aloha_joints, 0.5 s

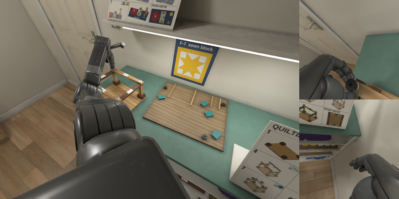R joints 119 101 -112 137 -105 83 -133, 277 -376 204, -25 4 -97, 95 -16 -26, 96, tips 15 -12 123, 21 106 124, 4 106 125, -13 107 122, -28 104 102. L joints -19 61 66 65 29 -78 21, 153 863 171, 0 0 -100, -20 -98 0, 20, tips 16 -29 124, 23 -64 125, 6 -65 125, -10 -41 62, -21 -40 56. Torso joints 365. Base. Head 62 46. Camera 28 72 618, 32 61 -72, 88 -47 0
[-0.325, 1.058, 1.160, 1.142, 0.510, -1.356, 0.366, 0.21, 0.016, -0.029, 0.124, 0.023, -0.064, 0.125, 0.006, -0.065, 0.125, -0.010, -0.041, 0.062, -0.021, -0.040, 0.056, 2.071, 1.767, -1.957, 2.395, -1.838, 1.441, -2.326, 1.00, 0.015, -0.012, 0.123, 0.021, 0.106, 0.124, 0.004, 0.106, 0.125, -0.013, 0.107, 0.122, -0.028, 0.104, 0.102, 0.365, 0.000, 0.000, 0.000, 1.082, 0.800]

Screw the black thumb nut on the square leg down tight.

[-0.310, 1.209, 1.300, 0.696, 1.051, -1.355, -0.811, 0.06, 0.014, -0.042, 0.120, 0.023, -0.058, 0.123, 0.006, -0.059, 0.123, -0.010, -0.041, 0.058, -0.021, -0.040, 0.053, 2.071, 1.766, -1.958, 2.394, -1.838, 1.440, -2.326, 1.00, 0.015, -0.012, 0.123, 0.021, 0.106, 0.124, 0.004, 0.106, 0.125, -0.013, 0.107, 0.122, -0.028, 0.104, 0.102, 0.365, 0.000, 0.000, 0.000, 1.082, 0.800]
